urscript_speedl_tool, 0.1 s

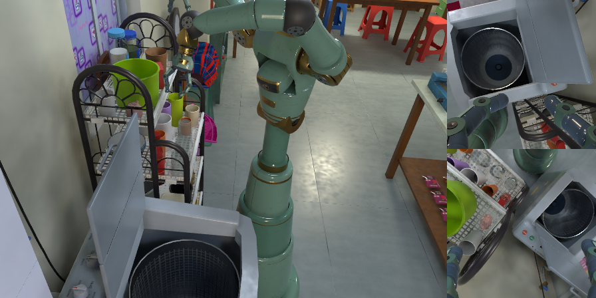R -106 358 1079, 0 100 0, 65 0 -76, 83, tips 0 -50 96, 0 49 97. L -101 489 869, -24 90 -37, -92 -9 37, 26, tips 0 22 96, 0 -14 96. Camera 1864, 3 61 79, 100 -5 0

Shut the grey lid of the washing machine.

speedl(in_tool([0.000, 0.000, 0.000, 0.00, 0.00, 0.00]), a=5) # right
rq_move(0) # right
set_thumb([0.000, 0.000, 0.000]) # right
set_index([0.000, 0.000, 0.000]) # right
speedl(in_tool([0.009, 0.196, 0.138, -0.03, 0.46, -0.42]), a=5) # left
rq_move(180) # left
set_thumb([0.000, 0.038, 0.007]) # left
set_index([0.000, -0.092, 0.018]) # left
